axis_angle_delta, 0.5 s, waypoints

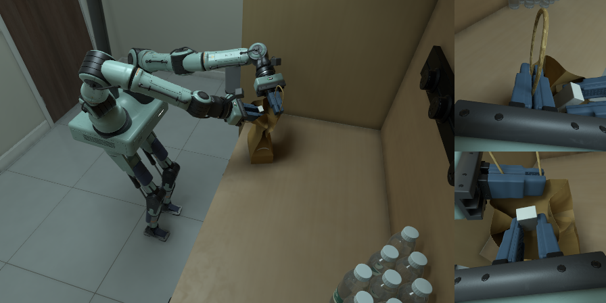R 581 -135 186, 72 57 -40, 52 -82 -24, 22. L 646 -118 204, 50 -72 -48, -84 -53 -7, 6. Camera 725 -972 801, -21 70 -68, 96 29 0

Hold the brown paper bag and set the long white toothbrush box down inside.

right position: 0.3 0.6 -1.3; rotation: -0.88 0.48 0.06 1.3; gripper: 1.7
left position: 0.0 0.0 0.0; gripper: 0.0
